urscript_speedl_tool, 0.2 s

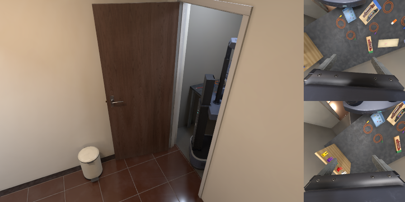R 1170 897 1600, 0 100 0, 10 0 99, 110. L 1251 890 1930, 0 100 0, 10 0 99, 110. Base. Camera 2210, 0 56 83, 100 -1 0

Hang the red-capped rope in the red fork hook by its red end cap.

speedl(in_tool([-0.007, 0.000, 0.003, 0.00, 0.00, 0.00]), a=5) # right
rq_move(0) # right
speedl(in_tool([-0.008, 0.000, 0.003, 0.00, 0.00, 0.00]), a=5) # left
rq_move(0) # left
set_base([0.000, 0.000, 0.00])
